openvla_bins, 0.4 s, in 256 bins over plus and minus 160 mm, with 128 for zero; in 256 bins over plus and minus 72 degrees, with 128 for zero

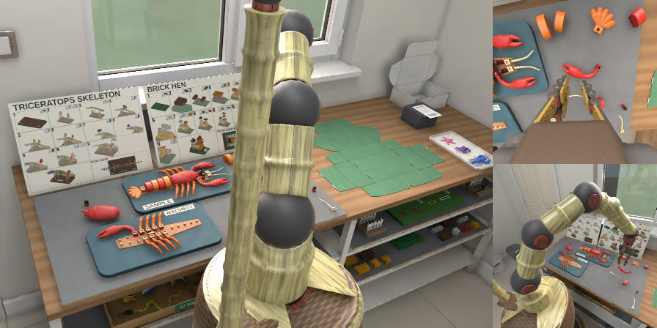R 48 -24 1647, -10 83 55, 92 -13 36, 26. Base. Camera 1000, 9 -82 -56

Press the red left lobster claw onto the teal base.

164 120 165 125 158 148 50 128 128 128
